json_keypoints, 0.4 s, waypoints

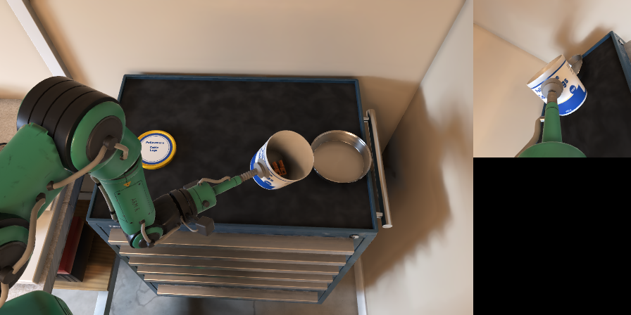R 110 -525 152, -17 -97 -17, -54 24 -81, 0. Camera -169 -228 880, 40 -32 -86, -67 -74 -3
{"arm": {"points": [130.6, -408.4, 171.8, 115.3, -527.2, 159.6, 104.5, -522.4, 143.5]}}

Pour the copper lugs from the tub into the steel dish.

{"arm": {"points": [126.9, -468.2, 196.3, 123.6, -586.0, 171.7, 117.3, -580.4, 153.6]}}
